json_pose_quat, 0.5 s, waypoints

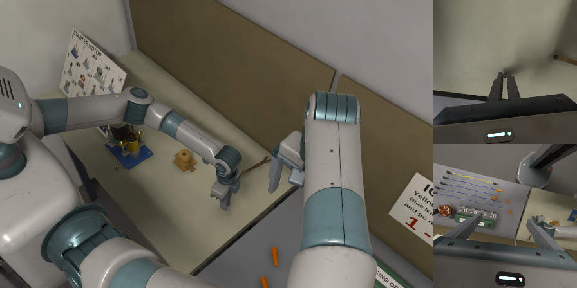R 424 -430 536, 0 0 -100, 0 100 0, 128. L 557 -114 30, 0 0 -100, 97 22 0, 12. Base. Camera 11 -585 1202, 47 45 -76, 69 -72 1
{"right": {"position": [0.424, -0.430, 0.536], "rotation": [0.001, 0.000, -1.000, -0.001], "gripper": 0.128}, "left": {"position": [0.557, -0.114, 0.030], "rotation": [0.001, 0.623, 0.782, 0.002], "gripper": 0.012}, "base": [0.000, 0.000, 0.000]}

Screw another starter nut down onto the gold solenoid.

{"right": {"position": [0.424, -0.429, 0.537]}, "left": {"position": [0.514, 0.047, 0.119], "rotation": [0.000, 0.359, 0.933, 0.002], "gripper": 0.000}}
